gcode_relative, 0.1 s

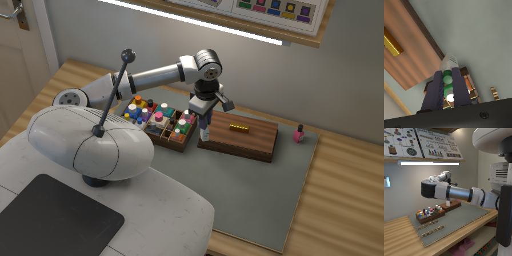R 698 72 149, 0 0 -100, -100 6 0, 14. Base. Camera -230 -414 1303, 58 33 -75, 51 -86 1

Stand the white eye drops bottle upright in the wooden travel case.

G91 G1 X8.8 Y21.3 Z5.6 A-0.3 B0.1 C-5.6 S0.0
